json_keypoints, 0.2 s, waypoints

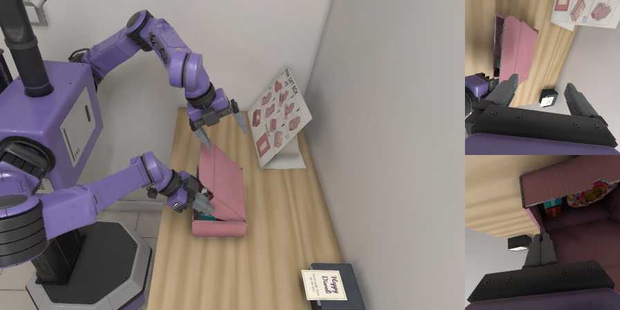R 513 -181 123, 74 1 -67, 3 100 4, 5. L 544 -86 309, 48 6 -88, 87 12 48, 94. Base. Camera 512 -731 840, 6 73 -68, 100 0 10
{"right": {"points": [423.4, -182.1, 203.0, 512.2, -193.5, 122.0, 512.9, -168.4, 123.1]}, "left": {"points": [486.5, -94.0, 414.5, 593.0, -79.9, 336.4, 494.1, -93.0, 282.0]}, "base": [0.0, 0.0, 0.000]}

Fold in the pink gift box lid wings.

{"right": {"points": [424.2, -182.1, 202.3, 512.9, -190.8, 121.4, 513.4, -170.8, 122.3]}, "left": {"points": [515.0, -114.9, 386.9, 618.8, -111.5, 304.1, 516.5, -114.5, 254.1]}, "base": [-0.1, 0.0, 0.001]}
